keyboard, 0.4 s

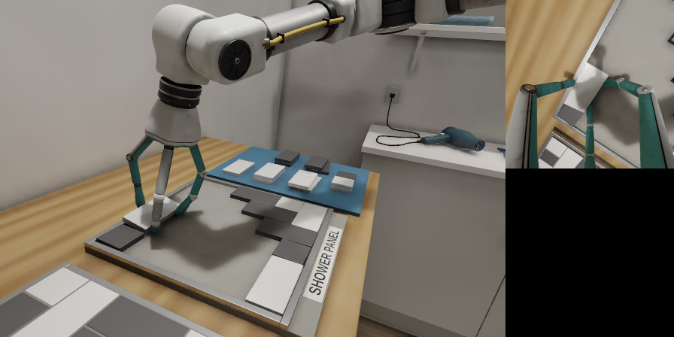R -141 275 468, -18 98 8, 90 20 -38, 62, tips 0 -40 199, 31 19 199, -31 18 199. Base. Camera 303, 3 36 93, 100 -8 0

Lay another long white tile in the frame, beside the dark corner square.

> s1 z4 thumb 0 -8 0 index 3 5 0 middle -3 6 0
